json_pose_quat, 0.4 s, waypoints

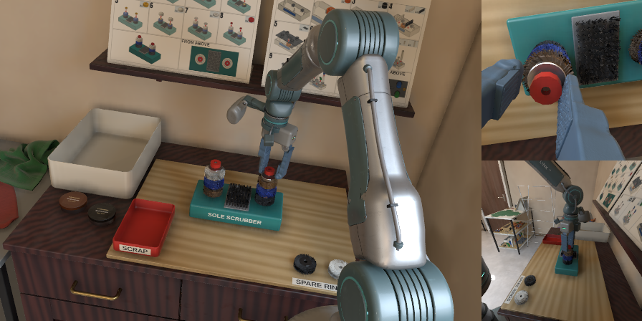R 631 142 175, 2 4 -100, 50 86 5, 37. Camera -409 270 855, 84 -5 -54, 1 -99 11
{"arm": {"position": [0.631, 0.142, 0.175], "rotation": [0.007, 0.260, 0.965, 0.022], "gripper": 0.037}}

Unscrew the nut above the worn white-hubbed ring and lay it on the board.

{"arm": {"position": [0.631, 0.141, 0.176], "rotation": [0.008, 0.263, 0.964, 0.023], "gripper": 0.000}}
